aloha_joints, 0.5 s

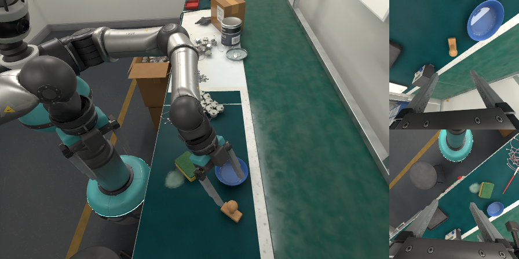R joints 114 14 -92 83 113 -97 70, 400 21 277, 0 0 -100, 0 100 0, 80. L joints 100 38 -102 79 75 -67 52, 601 208 175, 50 8 -86, -13 99 2, 80. Torso joints 155. Camera 739 18 685, -51 38 -77, 67 74 -8
[1.751, 0.672, -1.778, 1.380, 1.303, -1.172, 0.915, 1.00, 1.987, 0.237, -1.601, 1.445, 1.965, -1.687, 1.225, 1.00, 0.155]

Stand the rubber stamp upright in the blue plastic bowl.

[1.683, 0.671, -1.789, 1.380, 1.249, -1.117, 0.948, 0.86, 1.987, 0.237, -1.601, 1.445, 1.965, -1.686, 1.224, 1.00, 0.155]
